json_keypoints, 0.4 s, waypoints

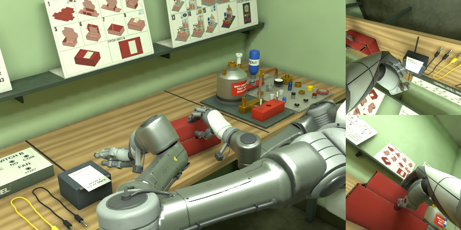R 681 44 907, 86 1 -51, 51 1 86, 31, tips 15 27 134, 25 74 135, 6 74 135, -11 74 132. L 593 444 975, 79 57 -20, -27 63 73, 22, tips 15 -31 134, 25 -70 135, 6 -70 135, -12 -71 132. Base. Camera -319 886 1573, 72 -54 -43, -61 -79 -2
{"right": {"points": [577.6, 42.7, 968.1, 667.8, 43.8, 884.9, 693.8, 44.2, 928.8], "thumb": [14.7, 27.0, 134.2], "index": [24.8, 74.3, 135.4], "middle": [6.4, 74.1, 134.9], "ring": [-11.2, 74.3, 131.5]}, "left": {"points": [497.3, 375.3, 999.5, 586.9, 457.5, 990.5, 598.3, 430.7, 959.7], "thumb": [15.4, -31.1, 133.8], "index": [24.7, -70.0, 135.2], "middle": [6.1, -69.6, 135.5], "ring": [-11.6, -70.7, 131.8]}, "base": [0.0, 0.0, 0.000]}

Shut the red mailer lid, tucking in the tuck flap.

{"right": {"points": [592.3, 43.1, 987.3, 655.6, 43.6, 882.4, 691.8, 44.2, 915.9], "thumb": [14.7, 27.1, 134.5], "index": [24.8, 73.4, 135.2], "middle": [6.4, 73.1, 134.7], "ring": [-11.2, 74.2, 131.5]}, "left": {"points": [461.2, 396.3, 966.6, 568.7, 452.5, 978.2, 573.3, 435.8, 939.7], "thumb": [15.1, -30.8, 134.3], "index": [24.7, -69.6, 135.4], "middle": [6.1, -69.0, 135.0]}}
